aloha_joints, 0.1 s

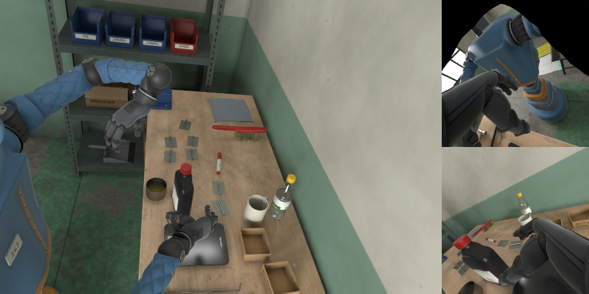R joints 71 16 -83 78 55 -19 89, 587 129 163, -11 88 -46, 99 12 -1, 89, tips 17 -7 123, 28 96 126, 6 100 125, -17 100 121. L joints 107 55 -79 99 141 -109 -82, 363 266 354, 0 0 -100, 79 61 0, 75, tips 17 -1 123, 28 -92 125, 6 -93 124, -17 -92 122. Torso joints 422. Camera 441 -541 1028, 21 74 -64, 98 -13 17
[1.865, 0.959, -1.385, 1.730, 2.465, -1.909, -1.428, 0.78, 0.017, -0.001, 0.123, 0.028, -0.092, 0.125, 0.006, -0.093, 0.124, -0.017, -0.092, 0.122, 1.248, 0.276, -1.456, 1.364, 0.956, -0.330, 1.553, 0.92, 0.017, -0.007, 0.123, 0.028, 0.096, 0.126, 0.006, 0.100, 0.125, -0.017, 0.100, 0.121, 0.422]

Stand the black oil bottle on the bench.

done
